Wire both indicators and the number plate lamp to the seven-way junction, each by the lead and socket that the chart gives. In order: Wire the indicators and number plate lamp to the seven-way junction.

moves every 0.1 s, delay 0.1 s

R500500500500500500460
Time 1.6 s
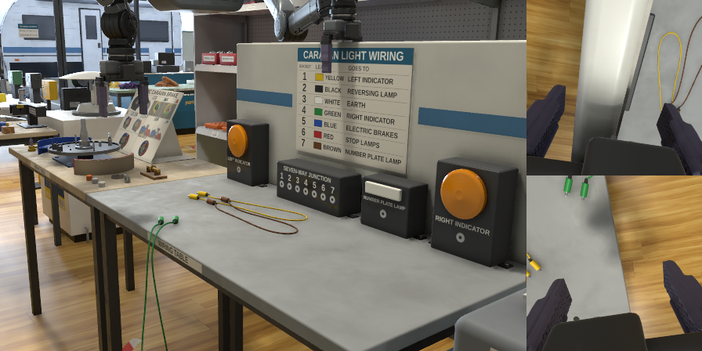C512 R414538596500600500420500440094e356439630 L552512631500600500420500440094e521479713

R500503503499500499460 L501496499498500499500
R501508508497501498460 L502489497495500496500
R502514515494501496460 L504481495492500494500
R504519519492501495460 L506475493489500492500
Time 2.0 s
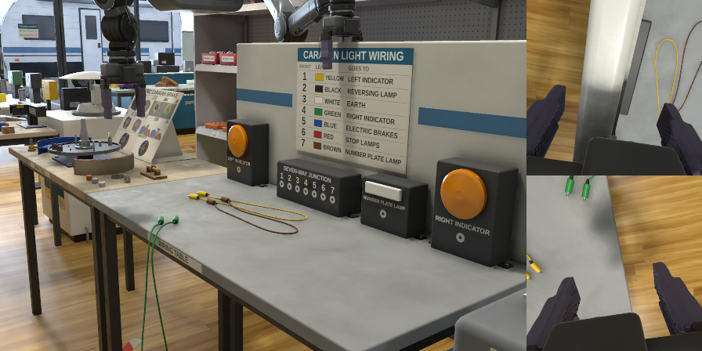C512 R414542599503600495420500441061e353440632 L553508629505600493420500440094e521481715

R504521522491502494469 L506471491487500490500
R504520522491502493500 L506470491486500490500
R503520522491502494500 L506470492486500491500
R504520522491502494500 L507469491487500491500
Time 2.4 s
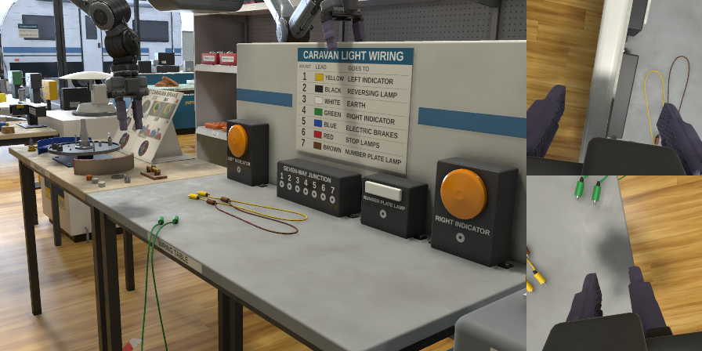C512 R416551609512598482418499443030e347441636 L555494626520594473420500440094e523484718

R504520522491501493500 L514468490489498490500
R503520521491501493500 L523468488490496491500
R503520522491502494500 L532473486494493493500
R505520523491502494500 L539481487499490495500
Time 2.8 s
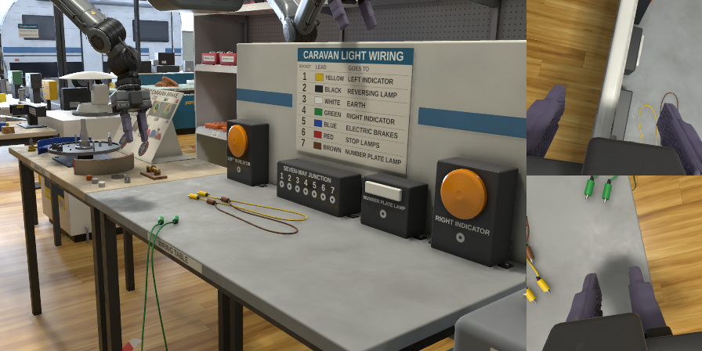C512 R417559618519593470417500445030e344443639 L563482621533586462423501436094e528482719

R504518520491501494500 L543485488502489497500
R502514515493501495500 L543487488503489498500
R501510510495501497500 L538489489503490499500
R501505506497500498500 L531491491503492499500
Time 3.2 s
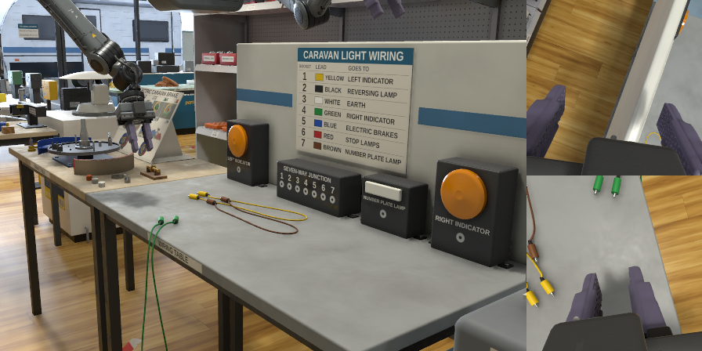C512 R418566626526588460415500447030e344449641 L582476616542586471435507425094e537468713

R500503503 L521494494502495499500
L512496496501497499500
R500500500 L505498499
hold
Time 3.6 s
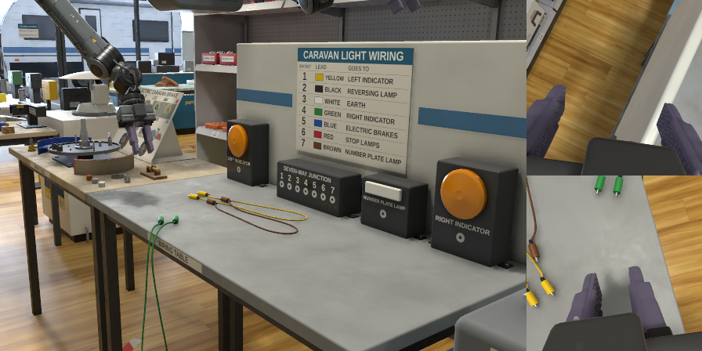C512 R418567627527587458415500447030e345451641 L590473614545586477440510420094e539456708

L500501500
hold
R500500500
B500499501
B499496505
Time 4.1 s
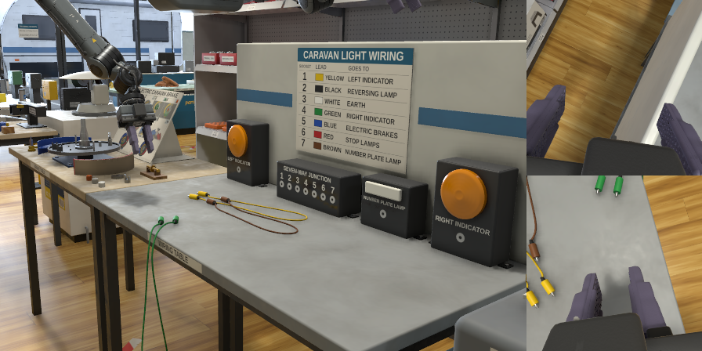C512 R418567627527587458415500447030e345451641 L590473614545586477440510420094e539456708

B497492511
B496488516
B495485521
B494481527
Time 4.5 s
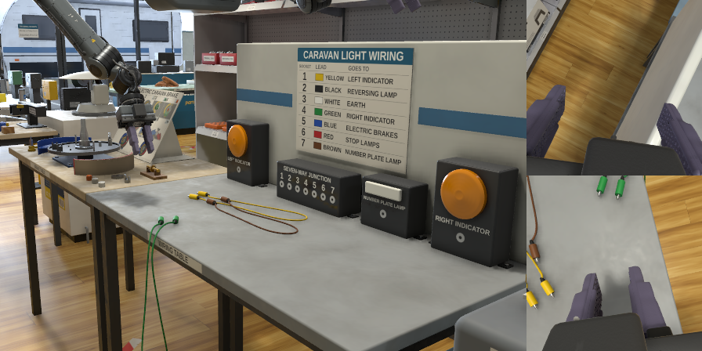C512 R419567625528587459417500444030e345451635 L591473618546586478443510418094e536456711

B493477532
B492474536
B491470541
B491467546
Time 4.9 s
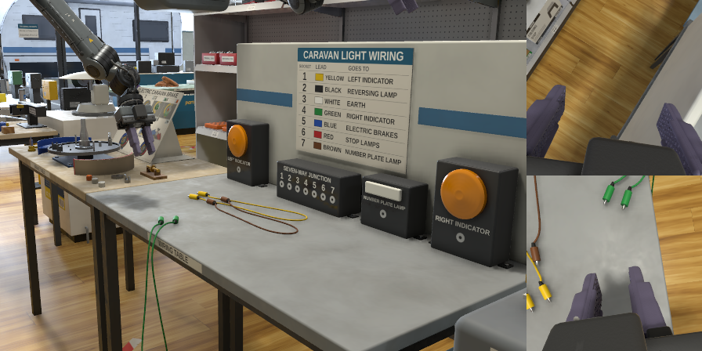C512 R421567619532587462424500435030e347451620 L593473630548586483452509413094e528456717

B490463550
B489460554
B488458558
B488455562
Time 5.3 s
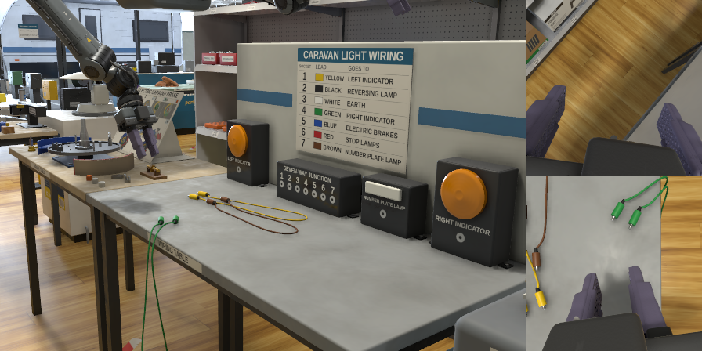C512 R425567611537587467433500425030e351451605 L594473647550586490465509407094e519456723

B487452566
B487450569
B486448571
B486446574
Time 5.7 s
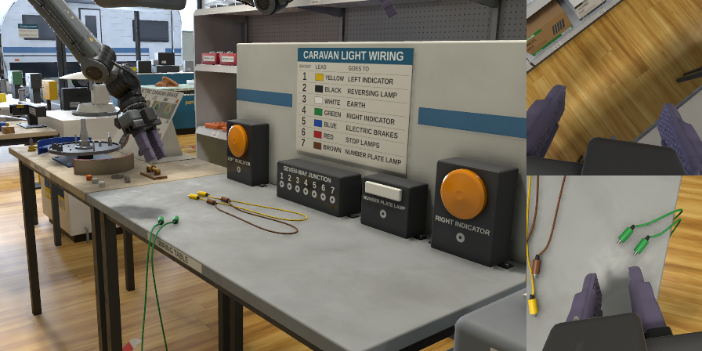C512 R433567602543587475450500414030e361451580 L591473670551586500484509402094e502456730

B486444577
B485442579
B485441580
B485441582
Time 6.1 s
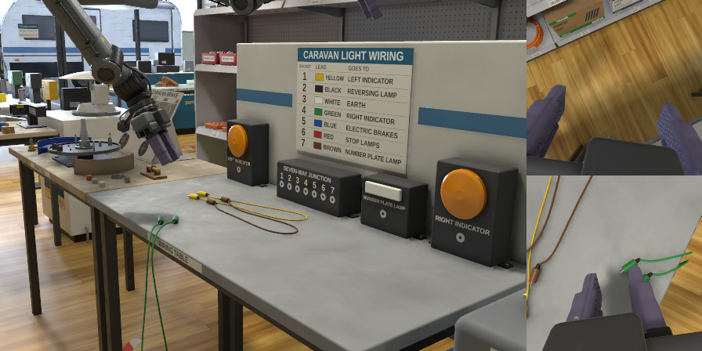C512 R446567592548587488475500403030e385451549 L580473700549586513511509401094e476456734

B485440583
B485439583
B485439583
B484439584
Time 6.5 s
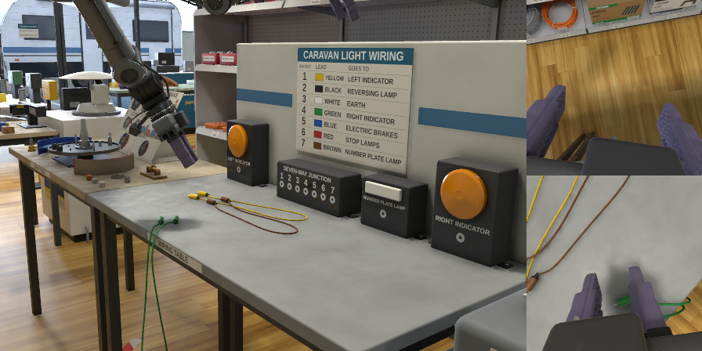C512 R460567586550587500500500400030e413451529 L563473725544586526536509407094e453456731

B484439584
B485439583
B485440582
B485441581
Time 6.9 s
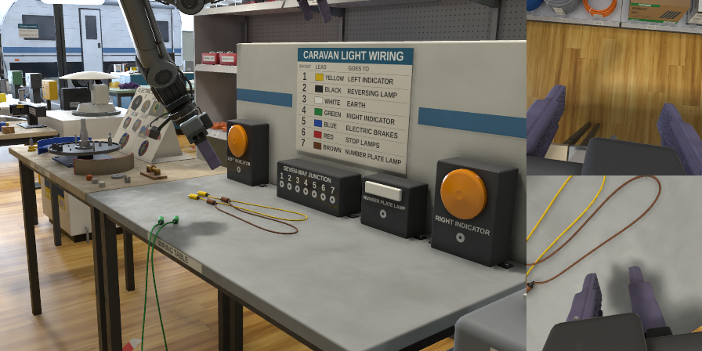C512 R476567584548587513526500403030e445451517 L539473745536586536559509419094e431456722

B485442579
B485443577
B486445575
B486447573
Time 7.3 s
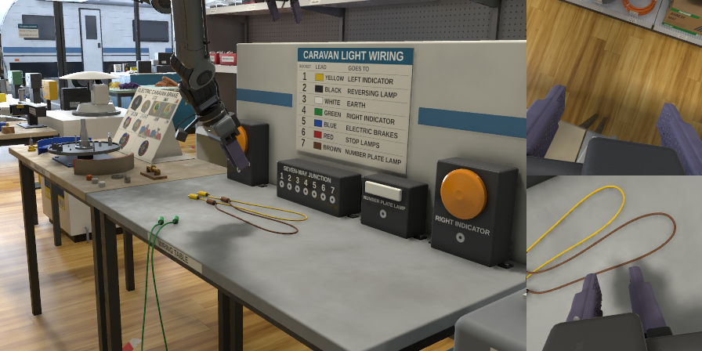C512 R489567585544587523546500411030e469451513 L516473756527586543574509434094e418456712

B487449570
B487452567
B488454563
B488457559
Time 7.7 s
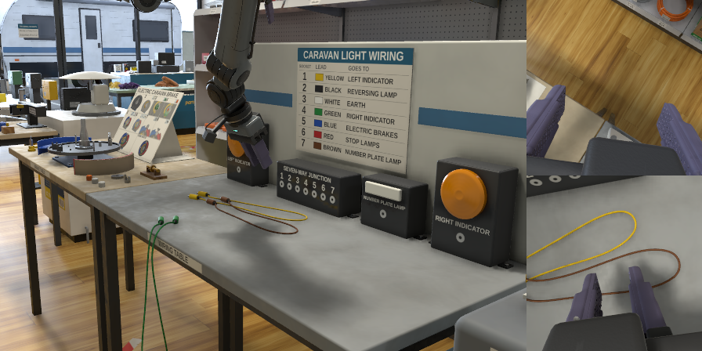C512 R502567589538587532564500424030e498451515 L491473762517586548587509452094e404456698

B489460556
B489463552
B490466547
B491469542
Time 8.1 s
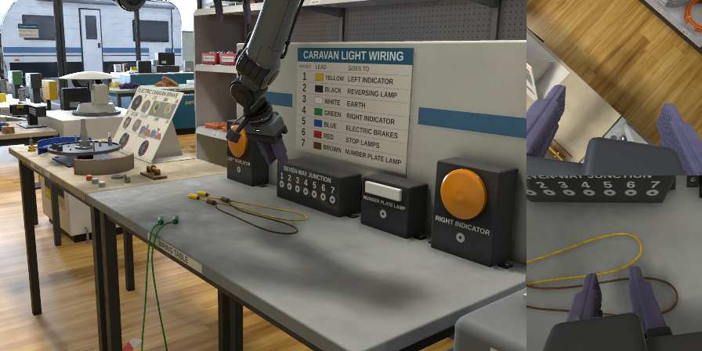C512 R512567596531587539578500437030e525451522 L468473762508586550595509469094e395456682

B492472538
B493476534
B494480529
B495483523
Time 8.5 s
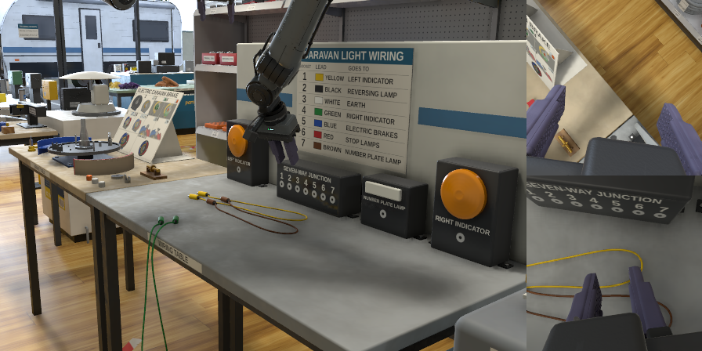C512 R517567600526587542585500447030e537451528 L455473761502586551598509480094e391456673

B496487517
B497491512
B498495508
hold
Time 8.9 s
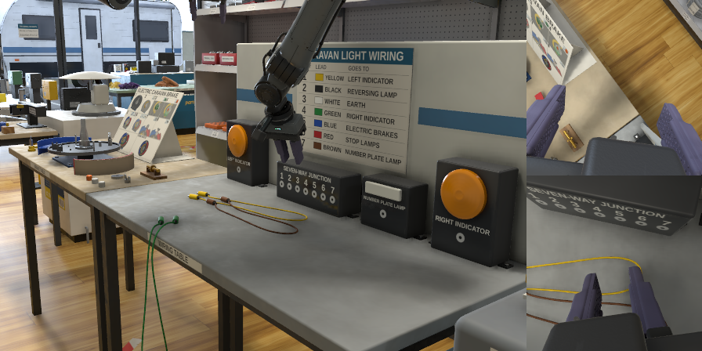C512 R519567602524587543587500451030e542451531 L449473759499586551598509485094e390456670

hold
hold
hold
R495502504499496500500
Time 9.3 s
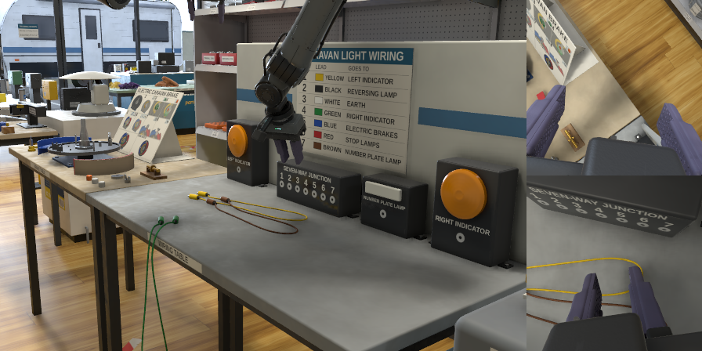C512 R519567602524587543587500451030e542451531 L449473760499586551598510486094e390456670

R489505508499491500500
R485507513498487500500
R481509515497483500500
R479509517497482499500
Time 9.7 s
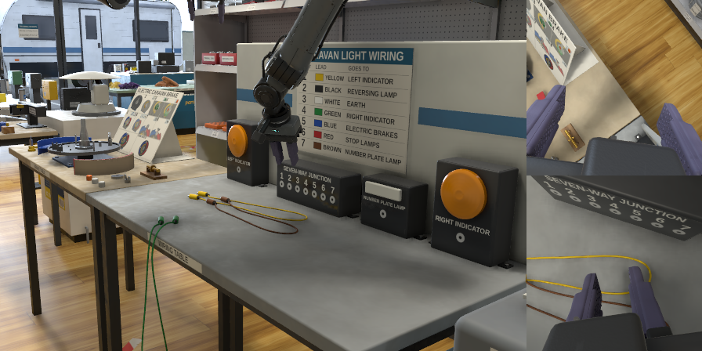C512 R515569605519588544593499462030e542453533 L449473759499586551598510486094e390456670

R479509516497482499500
R479509515497482500500
R480509516497483500500
R479510516497483500500
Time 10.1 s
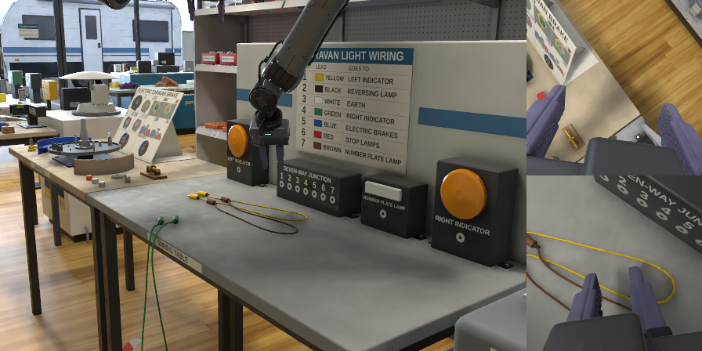C512 R505574613506590544600497493030e541459542 L449473760499586551599510486094e390456670

R479510515497482500500e498508523
R480509515497482500500
R480509516497482500500
R479510515497482500500
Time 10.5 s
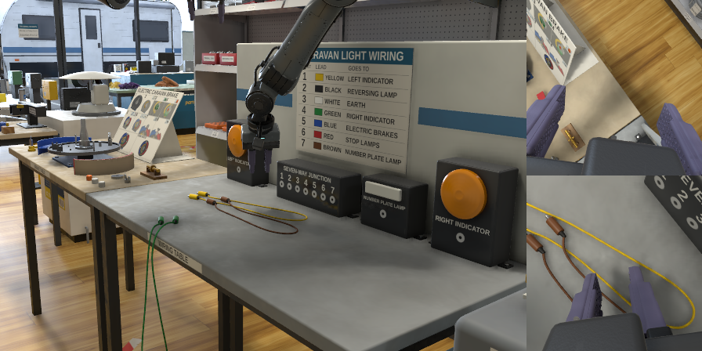C512 R496578620495592540598497520030e539463552 L449473760499586551599510486094e390456670

R480509515497482500500
R480509515497483500500
R480509515497483499500
R479510515497482499500
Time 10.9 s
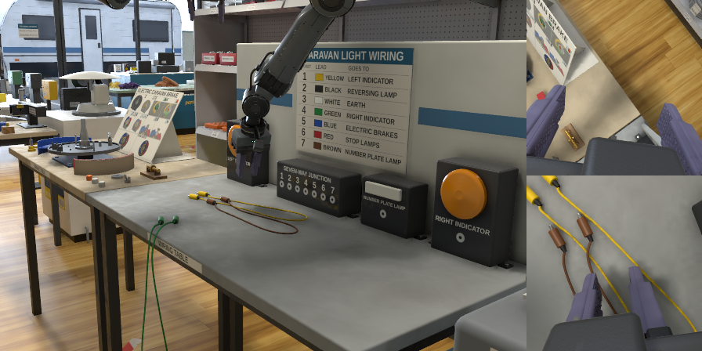C512 R486582627485593533589498546030e536467563 L449473760499586551599510486094e390456670

R480512514497483500500e489507531
R483513513498486500500
R486513511499489500500
R491512506499493500500
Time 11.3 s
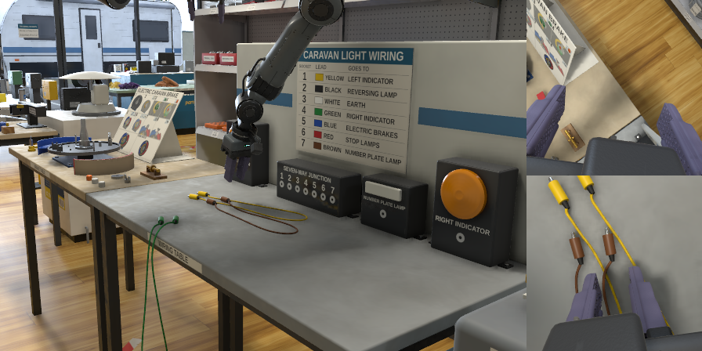C512 R479587632479594526577499564030e532470573 L449473760499586551599510486094e390456670

R496508503
R499504501
hold
hold
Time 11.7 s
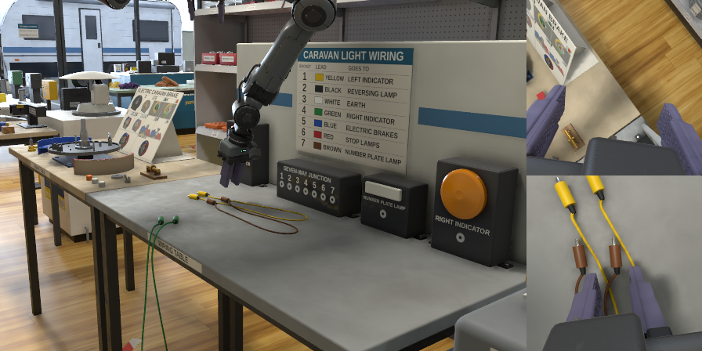C512 R476591634478594524572500569030e529473577 L449473760499586551599510486094e390456670

hold
R499506502500502500490
R497513504500504500500
R495517505500505500500
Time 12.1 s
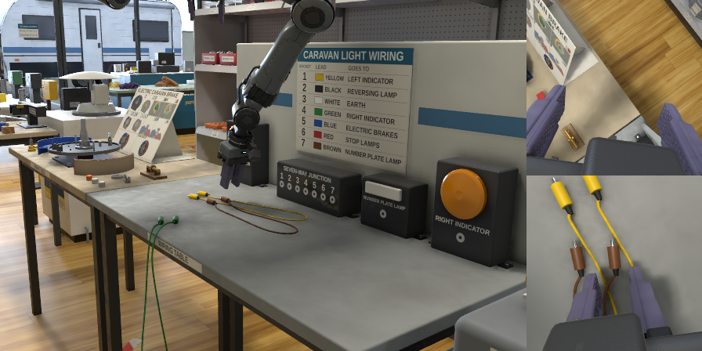C512 R476593635478594524574500567030e528473577 L449473760499586551599510486094e390456670

R496518505500505500500
R496517505500503500500
R497514504500502500500
R498510503
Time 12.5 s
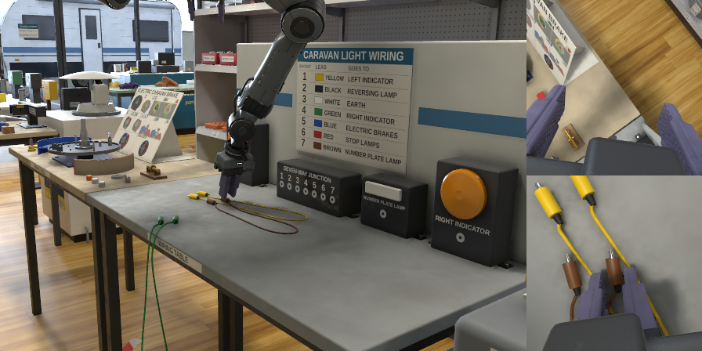C512 R474601637479595525578500563020e522480579 L449473760499586551598510486094e390456670

R499507503
R499505502
R499504501
hold
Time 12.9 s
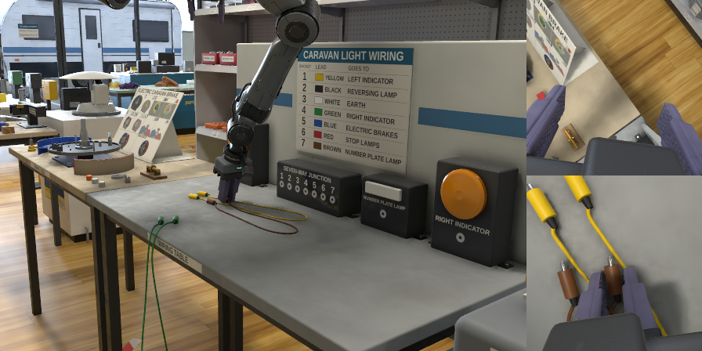C512 R473603638479594525578500563020e520481580 L449473759499586551599510486094e390456670

R499502500500500500490
R499502500500500500490
R499502500500500500490
R500502500500500499491
R500502500501500499493
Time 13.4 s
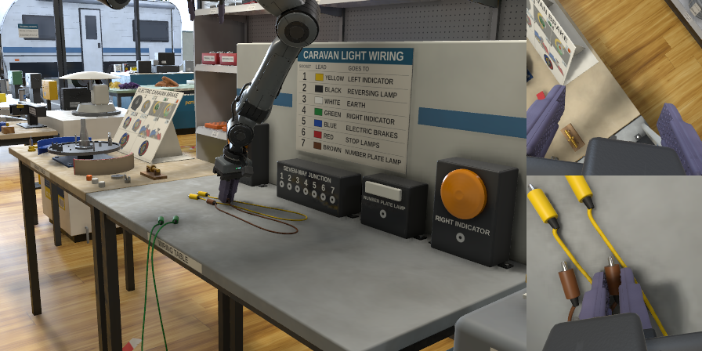C512 R473603638479595525578501563014e520481580 L449473759499586551599510486094e390456670

R501502500501500500493
R501502501500500500493
hold
hold
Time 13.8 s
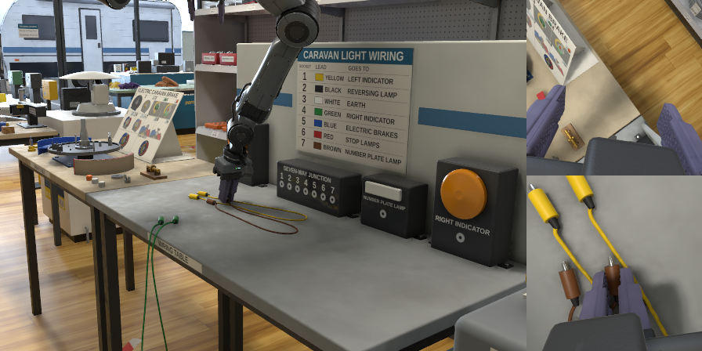C512 R473603638479595525578501563014e520481580 L449473759499586551599510486094e390456670

R501490500e507493500
R503478499501502499500e514486496
R510471495500507500500e520483487
R517473488500513500500e522484478
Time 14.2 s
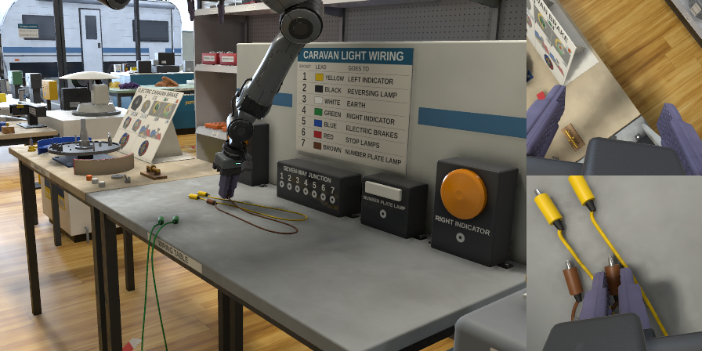C512 R474597637480595526580500561014e526477578 L449473760499586551599510486094e390456670

R522480485500516500500
R523488485500518500500
R523492485500518500500
R523493485500518500500
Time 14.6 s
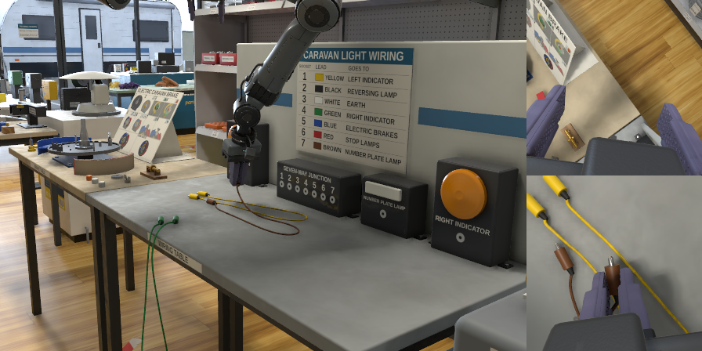C512 R483589632487595530591500542014e531473569 L449473760499586551599510486094e390456670

R524493484500518500500
R524493484500517500500
R523494484500517500500e507491481
R523494485501518500500e507490483
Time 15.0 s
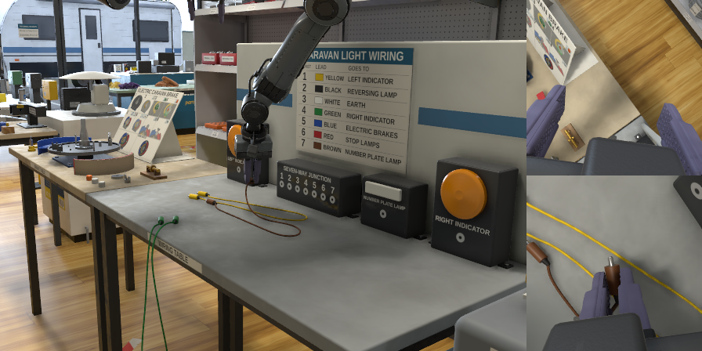C512 R495586624496595532599500512014e536469557 L449473760499586551599510486094e390456670

R524494484500518500500
R524495483500518500500
R523496484500518500500
R523496484500517500500
